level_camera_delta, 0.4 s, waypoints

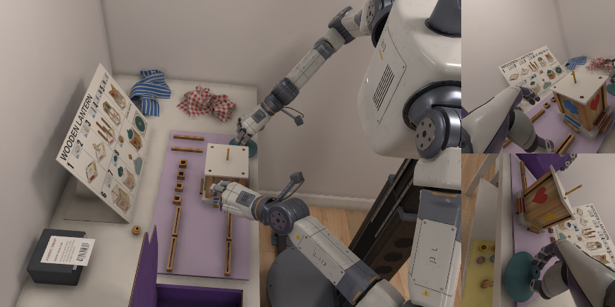R 127 948 975, -29 94 19, -67 -5 -74, 22, tips 15 27 124, 24 63 125, 6 63 125, -10 40 62, -20 38 55. L 73 836 626, -16 89 42, 86 33 -38, 82, tips 15 2 124, 24 -95 125, 7 -95 125, -10 -40 66, -21 -39 60. Base. Camera 997, 6 72 69, 100 -8 0

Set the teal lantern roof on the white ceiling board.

R493353481500500500486t501511497i499493498m500495498r500500500l500500500 L500500500t500500500i500500500m500500500r500500500l500500500 B500500500
